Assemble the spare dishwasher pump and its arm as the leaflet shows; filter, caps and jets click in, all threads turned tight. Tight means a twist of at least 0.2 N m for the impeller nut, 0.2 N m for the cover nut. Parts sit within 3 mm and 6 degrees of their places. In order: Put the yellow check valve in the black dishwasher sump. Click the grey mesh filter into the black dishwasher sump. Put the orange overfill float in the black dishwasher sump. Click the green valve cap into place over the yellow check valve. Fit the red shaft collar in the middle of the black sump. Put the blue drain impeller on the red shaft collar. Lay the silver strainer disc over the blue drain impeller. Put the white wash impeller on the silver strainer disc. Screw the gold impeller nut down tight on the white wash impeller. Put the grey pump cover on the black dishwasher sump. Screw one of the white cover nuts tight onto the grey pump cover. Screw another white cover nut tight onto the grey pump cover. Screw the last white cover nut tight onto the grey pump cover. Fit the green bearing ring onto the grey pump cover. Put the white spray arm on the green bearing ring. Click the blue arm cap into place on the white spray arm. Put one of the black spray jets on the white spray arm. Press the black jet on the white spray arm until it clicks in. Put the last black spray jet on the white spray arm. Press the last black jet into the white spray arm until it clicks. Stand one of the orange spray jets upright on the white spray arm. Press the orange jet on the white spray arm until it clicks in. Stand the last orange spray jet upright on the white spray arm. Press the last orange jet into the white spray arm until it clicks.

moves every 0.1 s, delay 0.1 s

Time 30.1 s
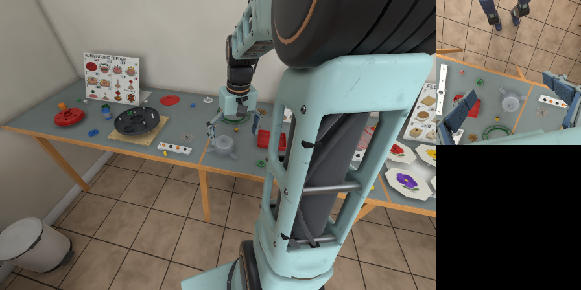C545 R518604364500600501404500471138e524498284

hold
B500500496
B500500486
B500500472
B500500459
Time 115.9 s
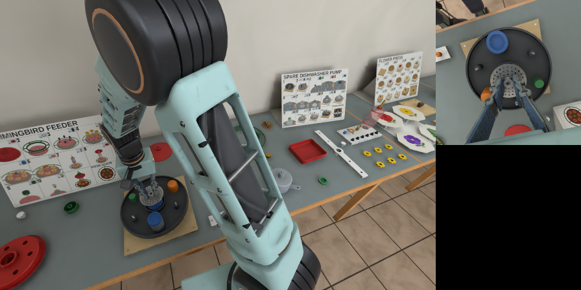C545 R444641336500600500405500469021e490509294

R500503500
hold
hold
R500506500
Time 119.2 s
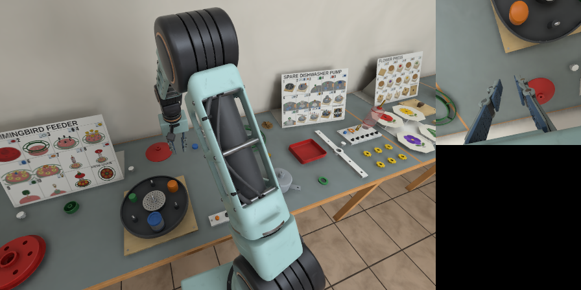C545 R464639390496599512405500469031e496519316

R517508549505500502500
R518507549505500502503
R517507549504500501500
R517508549504500501500
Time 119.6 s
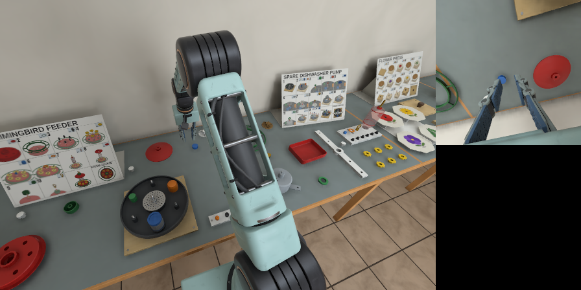C545 R472643411494598518405500469033e499529328

R517508550505500502500
R516509548505500502500
R516511548504500501500
R515516546504500501500
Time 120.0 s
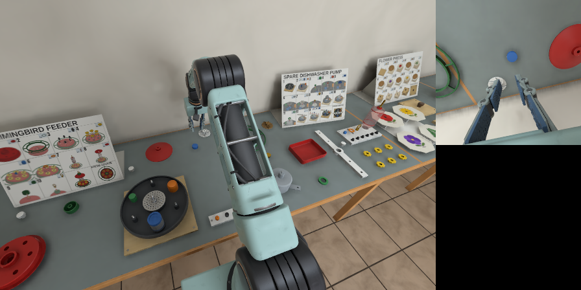C545 R480646433492597523405500469034e504542339

R514522540504500502500
R510524528
R505523516503500501500
R500515507
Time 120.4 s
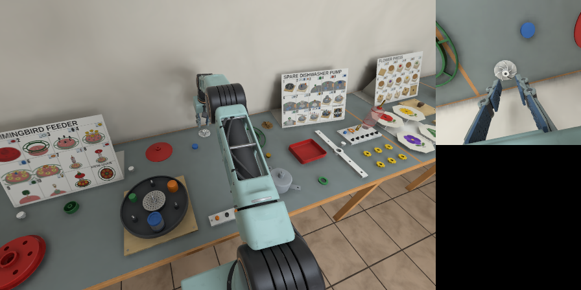C545 R486655450491596526405500469034e508563348

R499505502
hold
hold
hold
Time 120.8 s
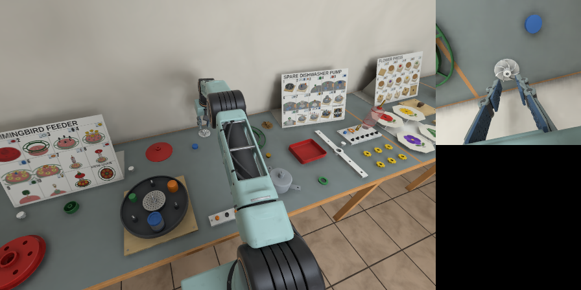C545 R487659451490595528405500469034e508566349

hold
R500510500500501499500
R500518499
R500521499
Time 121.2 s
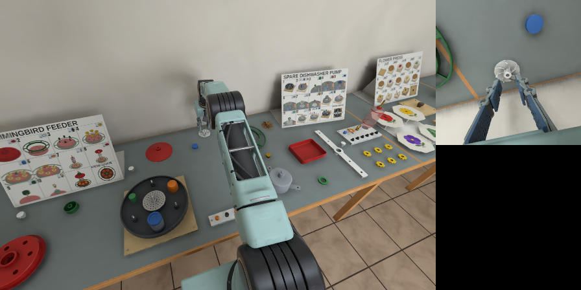C545 R487661451491596528405501470034e508566350

R501517500
R501511500
hold
hold
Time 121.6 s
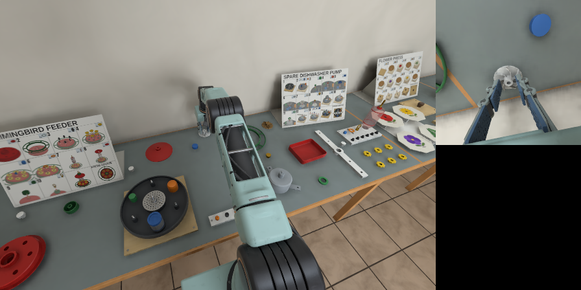C545 R487667451492595528405501470034e508571350

R500500500499500500466
hold
hold
hold
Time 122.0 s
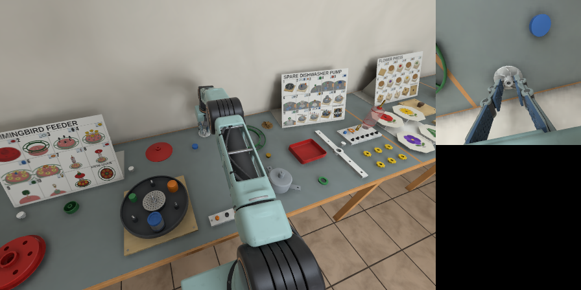C545 R487667451492596528405500470022e508572350

hold
hold
R500498500
R499491499
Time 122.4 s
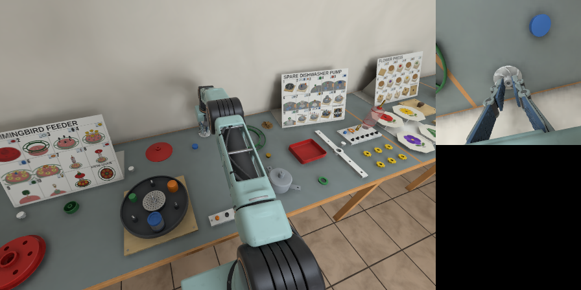C545 R487667451492596528405500470019e508572350

R498481496
R495471487
R492465476500500500500
R488467465
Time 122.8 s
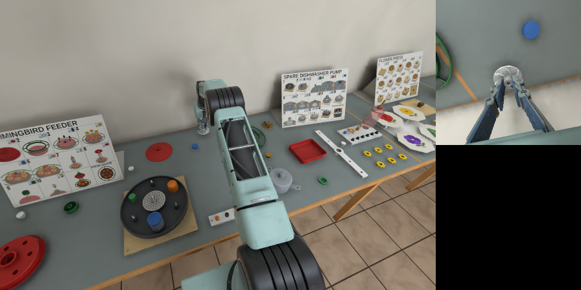C545 R485658447491596528405500470019e507563348

R486473457
R484480452
R483485450
R483488450
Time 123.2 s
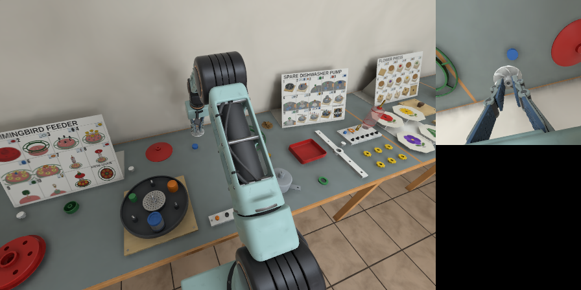C545 R478647429491595529405500470019e504539337

R483490450
R483491450
R483490449
R483490450
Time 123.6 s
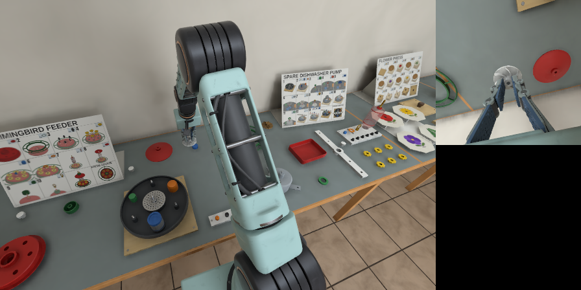C545 R470642406491595529405500470019e500524323

R483490450
R483490450
R483490450
R482490450
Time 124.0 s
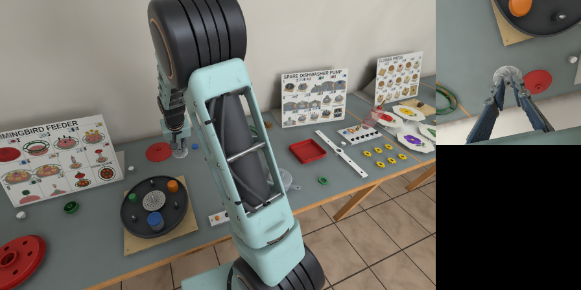C545 R462638384491595529405500470019e497513308

R483490451
R483490451
R482490450
R482490449500500499500
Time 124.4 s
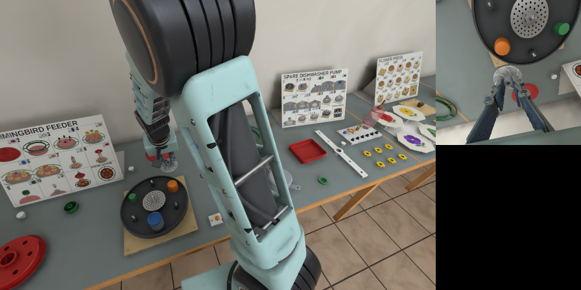C545 R454634363491595528405500470019e495506292

R483491450
R484495452
R485501456
R489508469
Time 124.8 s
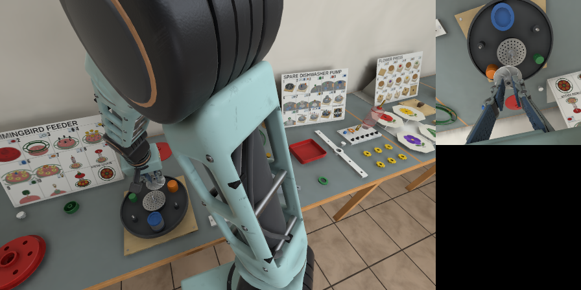C545 R446631341491595529405500470019e497502279

R494512483
R498509494
hold
hold
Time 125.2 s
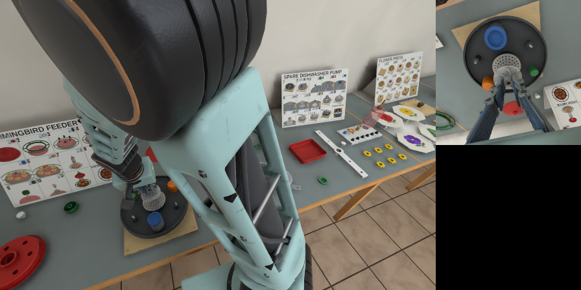C545 R444634334491596528405500470019e494503276

R500500500
hold
R500504500
R499508499
R499508499
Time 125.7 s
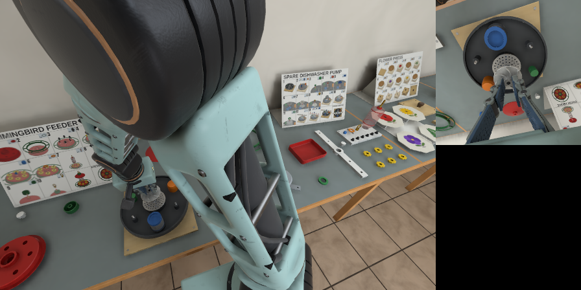C545 R444635334491596528405500470019e494503276

R500506500
R500506500
R500506500
hold
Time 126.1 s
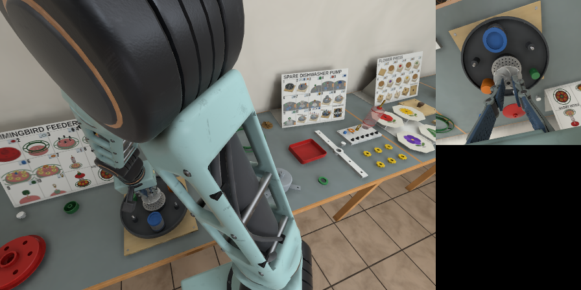C545 R443638334491596528405500470019e491504277

hold
hold
R500507500
R500515500
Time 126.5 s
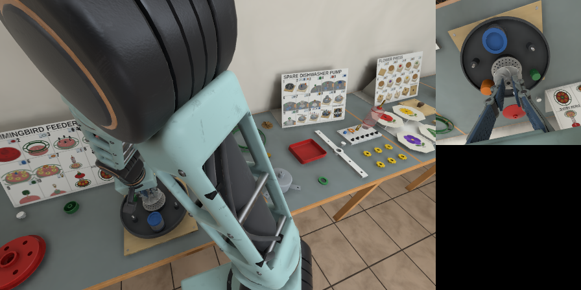C545 R444639334491596528405500470019e491504277

R500515500
R500510500
hold
R500502500
